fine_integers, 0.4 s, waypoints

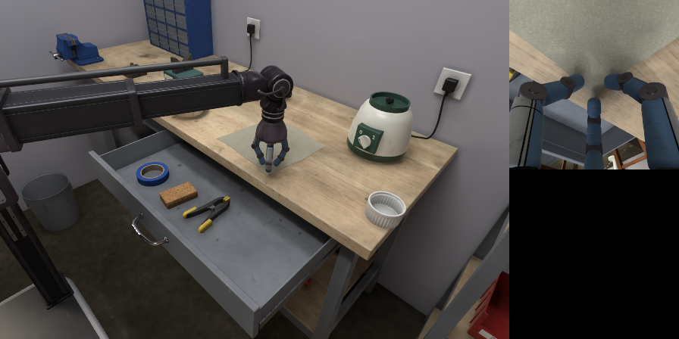R 385 781 180, 0 0 -100, 99 15 0, 28, tips 0 -22 147, 19 11 147, -19 11 146. Camera 863 206 727, -54 58 -61, 72 70 3
38527,78120,17974,20461,23818,-39,2781,0,-2179,14675,1898,1119,14658,-1895,1098,14648

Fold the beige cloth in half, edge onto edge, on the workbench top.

38486,78121,16704,20458,23819,-41,2788,0,-2172,14677,1903,1147,14678,-1900,1055,14678
